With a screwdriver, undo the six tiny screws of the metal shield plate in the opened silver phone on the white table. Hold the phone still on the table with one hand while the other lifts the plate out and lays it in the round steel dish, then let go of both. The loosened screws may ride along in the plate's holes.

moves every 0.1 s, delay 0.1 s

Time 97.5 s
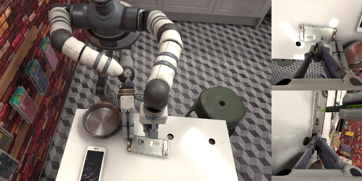C554 R496680328505555417504417445000e433626397 L515664325500600500400500504010e531613390

hold
hold
hold
hold
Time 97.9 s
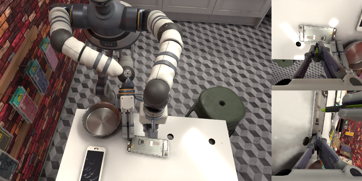C554 R496680328505555417503417445000e433626397 L515664325500600500400500505010e532613390

hold
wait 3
L500504500500476500500
L500504500500454500500e502500500
L500504500500442501500
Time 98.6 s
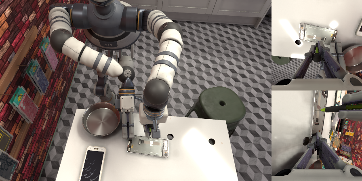C554 R496680328505555417503417445000e433626397 L515664325500600499401500484010e532613390

L500504500501441501500
L500504500501441500500
L499504500501442500500
L499504500500441500500
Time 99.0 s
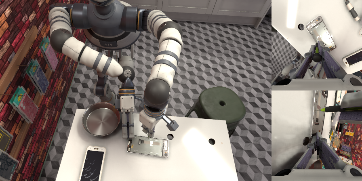C554 R496680328505555417503417445000e433626397 L516664325500600500444500417010e531612391

L499504500500440500500
L499504500500440500500
L499504499501441500500
L499504499501442500500
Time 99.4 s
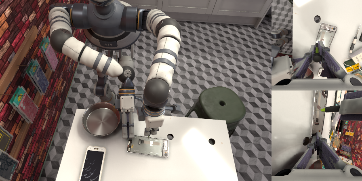C554 R496680328505555417503417445000e433626397 L515664326500600499523499403010e530610392

L499504499500442500500
L499504499500442500500
L499504499500441500500e498500500
L499504499500441500500e497499499
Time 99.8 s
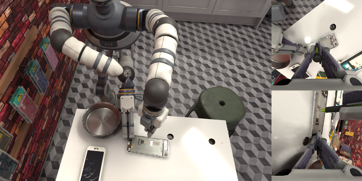C554 R496680328504555417503417445000e433626397 L515664325500600500586500450010e527609392

L500504499500441500500e496499500
L500504499500441501500
L500504499501440500500
L500504499501442500500
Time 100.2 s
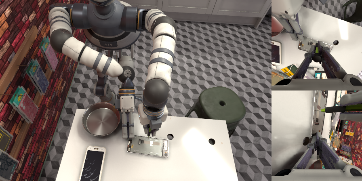C554 R496680328504555417503417445000e433626397 L515664325500600499595500530010e526608392

L500504499501441500500
L500504499500441500500
L500504499501441500500
L500504499501441500500
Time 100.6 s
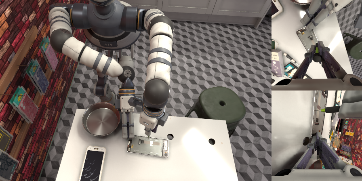C554 R496680328504555417503417445000e433626397 L515664325500600499543501590010e523608392

L500504499501441500500
L500504499500441500500
L500504499501441500500
L500504499501441500500
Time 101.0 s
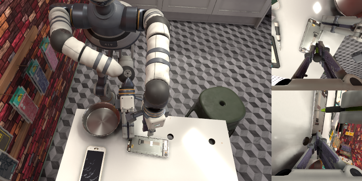C554 R496680328504555417503417445000e433626397 L515664325500600499463500593010e520608392

L500504499501445500500
L500501500500464499500
L500499500500488500500
L500498500500519500500
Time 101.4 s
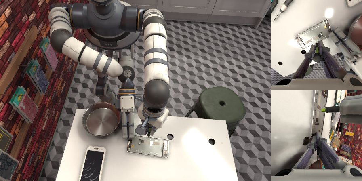C554 R496680328504555417503417445000e433626397 L515664325500600500416500555010e518608392

L500499499500543500500
R500503500 L499500499500555500500
L499501500500558500500e509500498
R500504500 L500500500500558500500
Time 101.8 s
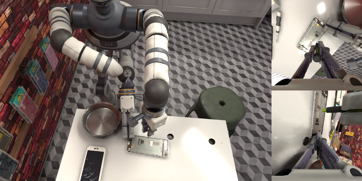C554 R496680328504556417504417445000e433626397 L515664325500600500461500592010e519608392

L500500500500558500500
L499500500500558500500
L499501500500557500500
L500500500500558500500
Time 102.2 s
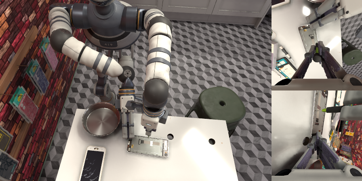C554 R496680328505555417503417445000e433626397 L515664325500600500542500591010e522608392

L500501500501557500500
L500500500501557500500
L500501501500557500500
L500500501500558500500
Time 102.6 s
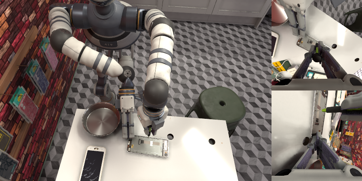C554 R496680328505555417504417445000e433626397 L515664325500600500595500532010e524609392

L501500500500558500500
L501501499500558500500
L501501499500557500500
L501500500500557500500
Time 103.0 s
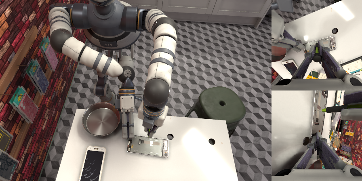C554 R496680328505555417504417445000e433626397 L515664325500600500587500452010e526609392

L501500500500558500500
L500500500500558500500
L500501499500557500500e507505498
L501501499500557500500
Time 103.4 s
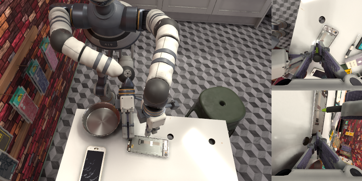C554 R496680328505555417504417445000e433626397 L515664325500600500524500403010e528609392

L501501499500557500500
L500500499500557500500
L500500499500557500500
L500500499500558500500
